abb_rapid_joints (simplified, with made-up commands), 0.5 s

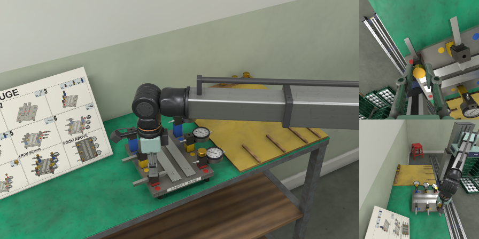R joints 32 90 212 212 0 -90 170, 797 -474 106, 0 0 -100, -38 -92 0, 24. Torso joints 702. Base. Camera 1103 341 926, -35 -72 -60, -89 45 -3
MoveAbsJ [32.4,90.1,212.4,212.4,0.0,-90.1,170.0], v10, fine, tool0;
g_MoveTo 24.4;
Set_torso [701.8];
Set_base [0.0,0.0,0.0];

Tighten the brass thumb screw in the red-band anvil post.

MoveAbsJ [32.4,90.1,212.4,212.4,0.0,-90.0,144.5], v10, fine, tool0;
g_MoveTo 39.4;
Set_base [0.1,0.0,0.0];
